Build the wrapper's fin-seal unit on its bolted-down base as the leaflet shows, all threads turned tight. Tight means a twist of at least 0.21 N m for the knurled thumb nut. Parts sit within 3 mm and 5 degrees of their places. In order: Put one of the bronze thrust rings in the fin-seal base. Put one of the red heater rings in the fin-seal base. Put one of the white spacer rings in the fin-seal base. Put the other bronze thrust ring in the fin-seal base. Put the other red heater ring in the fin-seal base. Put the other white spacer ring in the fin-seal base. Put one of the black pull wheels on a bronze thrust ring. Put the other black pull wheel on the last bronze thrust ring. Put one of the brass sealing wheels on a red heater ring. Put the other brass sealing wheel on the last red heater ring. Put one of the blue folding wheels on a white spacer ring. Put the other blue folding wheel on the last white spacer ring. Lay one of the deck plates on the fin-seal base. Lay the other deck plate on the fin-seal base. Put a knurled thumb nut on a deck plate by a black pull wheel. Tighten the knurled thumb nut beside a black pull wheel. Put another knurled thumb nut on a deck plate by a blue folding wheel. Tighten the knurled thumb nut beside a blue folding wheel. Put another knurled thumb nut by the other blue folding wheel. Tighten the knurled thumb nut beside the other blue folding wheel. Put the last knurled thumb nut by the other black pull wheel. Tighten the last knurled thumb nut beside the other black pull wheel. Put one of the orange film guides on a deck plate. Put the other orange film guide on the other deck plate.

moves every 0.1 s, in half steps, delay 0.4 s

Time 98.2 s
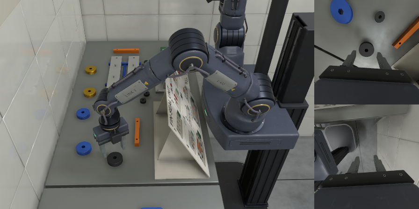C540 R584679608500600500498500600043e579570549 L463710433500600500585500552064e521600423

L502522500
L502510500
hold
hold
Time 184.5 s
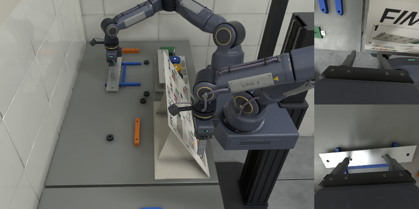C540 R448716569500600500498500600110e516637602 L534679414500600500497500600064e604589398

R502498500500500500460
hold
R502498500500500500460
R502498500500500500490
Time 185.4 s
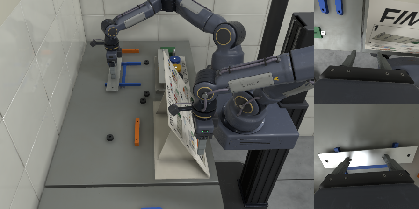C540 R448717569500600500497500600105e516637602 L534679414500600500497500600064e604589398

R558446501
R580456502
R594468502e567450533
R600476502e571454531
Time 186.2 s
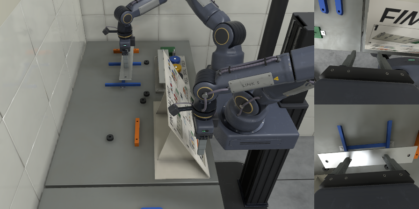C540 R468701569500600500497500600105e530623609 L534679414500600500497500600064e604588398

R602486502500502500500e582452500
R602486502e586450492
R600488500e584450486
R596494500
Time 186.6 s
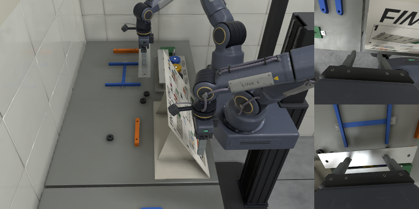C540 R486698570500600500497500600105e546613614 L534679414500600500497500600064e604588398

R584502502
R570510503
R550518501
R530526499e506508508
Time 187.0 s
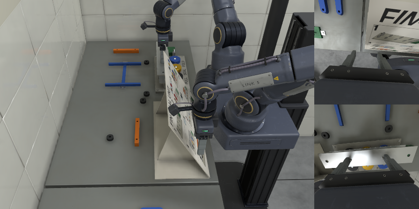C540 R510695570499600500498500600105e564602612 L534679414500600500497500600064e604588398

R516522500e496514512
R506510500e496508506
Re498502500
hold
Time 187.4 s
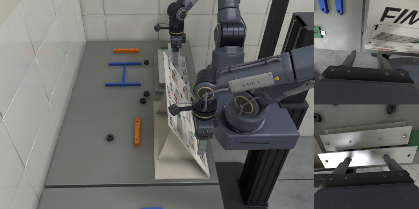C540 R523698571500600500498500600105e576595608 L534679414500600500497500600064e604588398

hold
R500500500
R500504500500498500500
R500508500
R500510500
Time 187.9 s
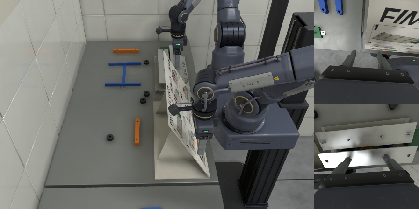C540 R525701571500600500498500600105e575597610 L534679414500600500497500600064e604588398

R502510500
R502510500
R502508500
R500508500
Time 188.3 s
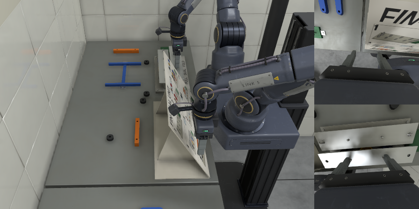C540 R525702571500600500497500600105e574598611 L534679414500600500497500600064e604588398

R500508500
R502510500
R502510500
hold
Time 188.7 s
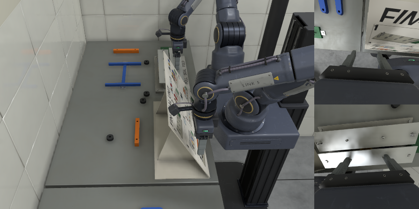C540 R525705571500600500497500600105e573600612 L534679414500600500497500600064e604588398

R500500500
R502498500
hold
hold
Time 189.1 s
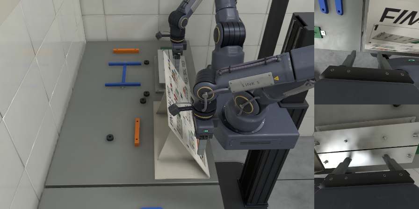C540 R525707571500600500497500600105e571602613 L534679414500600500497500600064e604588398

hold
hold
hold
R500500500500500500510
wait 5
R502486500
R500466500
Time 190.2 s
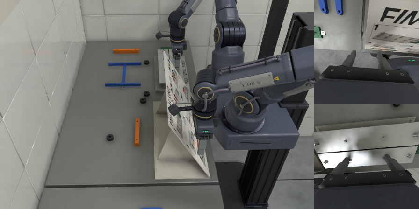C540 R525707571500600500497500600110e571602613 L534679414500600500497500600064e604588398

R492456488500494500500
R477460468500482500500
R461476451500472500500
R449494439500468500500e412538518
R445510433500466500500e392552514
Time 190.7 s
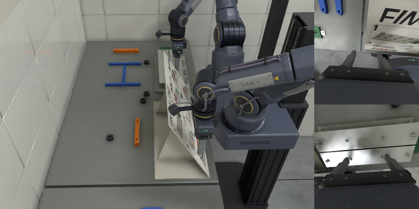C540 R525704571500600500497500600110e573599611 L534679414500600500497500600064e604588398

R443518431500464500500e384556502
R445520433500464500500e390554490
R445522433500466500500e396552480
R447524433500466500500e403550472
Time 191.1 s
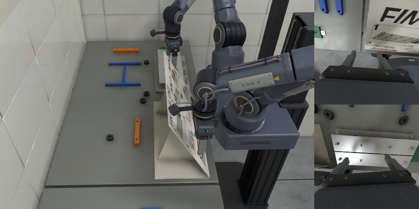C540 R517699561500600500479500598110e563601611 L534679414500600500497500600064e604588398

R447522435500466502500e411550464
R451520439498468502500
R459518447498474500500
R467514457500478500500
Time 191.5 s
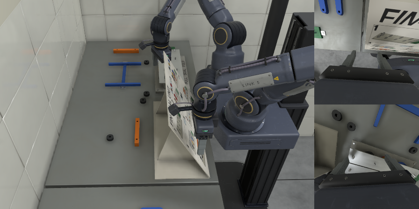C540 R504703546500600500454500589110e538613609 L534679414500600500497500600064e604588398

R471512465500482502500
R480508476500488502500
R492502490
hold
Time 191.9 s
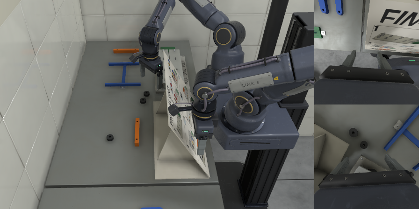C540 R494708533501600500435501576110e521622601 L534679414500600500497500600064e604588398

hold
hold
hold
R502498502
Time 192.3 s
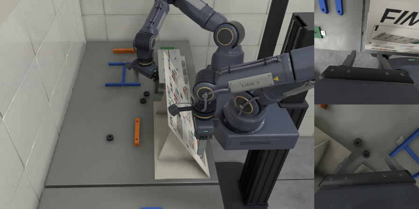C540 R489710528500600500428500569110e516625596 L534679414500600500497500600064e604588398

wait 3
R504516500500500500460
R504534500500498500460
R504542500500498500460e488530502
R502538500
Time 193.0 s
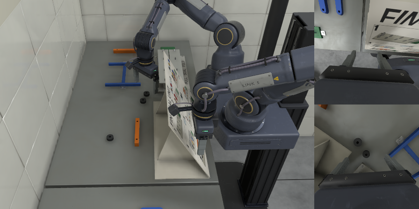C540 R489710528500600500428500569110e516625596 L534679414500600500497500600064e604588398

R502530500500500500460
R502522500500500502460
R502510500500500502469
hold
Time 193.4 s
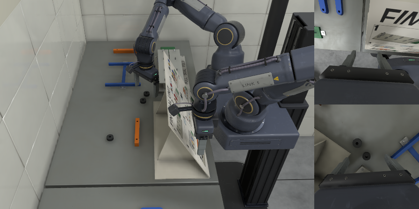C540 R489716528500600500427500569102e514629596 L534679414500600500497500600064e604588398

hold
hold
R502500502498500500460
R502500502500500500460
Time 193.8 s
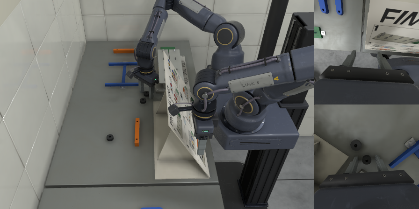C540 R489721528500600500427500569044e513632596 L534679414500600500497500600064e604588398

R502498500500500500472
R500498500
hold
hold
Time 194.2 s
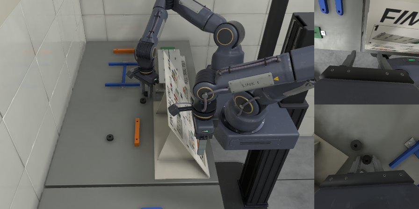C540 R489721528500600500427500569028e513632596 L534679414500600500497500600064e604588398

R502488500
R502466500
R504450502500494500500e514476506
R506444502500480500500e516476508
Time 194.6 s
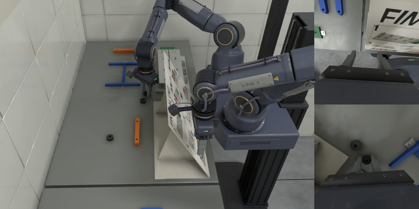C540 R489721528500600500427500569027e513632596 L534679414500600500497500600064e604588398

R508448504500462500500e516478508
R514456506500444500500e518482512
R522466510500434500500e518490516
R528470513500430500500e522492520
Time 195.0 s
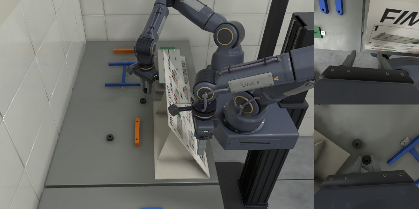C540 R489715528500600500426500567027e515628597 L534679414500600500497500600064e604588398

R532472515500430500500e524492522
R534476517500430498500e524496522
R534478515500432500500e522498520
R536480515500430500500e524498522
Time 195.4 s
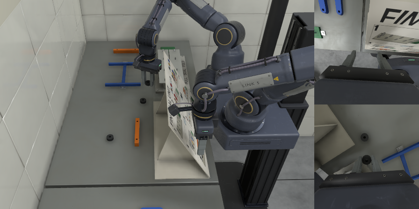C540 R492705529500600500406500535027e519624599 L534679414500600500497500600064e604588398

R536482517500430500500e524500522
R538486517500430500500e524504522
R538492517500430500500e522508522
R538500517500432500500e522512522
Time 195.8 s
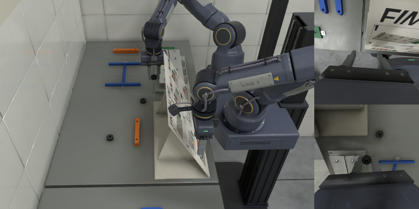C540 R499700532500600499401500484027e524623604 L534679414500600500497500600064e604588398

R530510513500438500500e512520518
R520524508500450500500e500526510
R508526504500468500500e494522504
Re498512504
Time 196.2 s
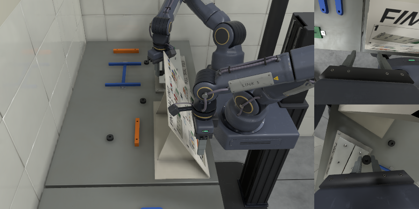C540 R507697536500600500423500436027e530624609 L534679414500600500497500600064e604588398

hold
hold
hold
R504502500
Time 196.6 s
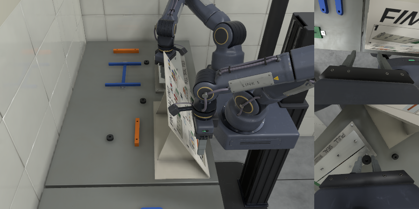C540 R511701538500600500451500413027e531628612 L534679414500600500497500600064e604588398

R504506500
R504510500
R502510500
R500510500
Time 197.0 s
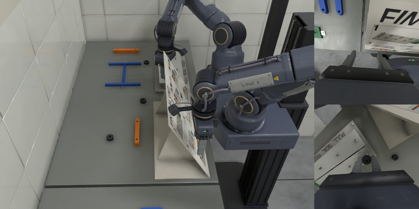C540 R511702538500600500452500412027e531628612 L534679414500600500497500600064e604588398

R502510500
R502510500
R502510500
hold
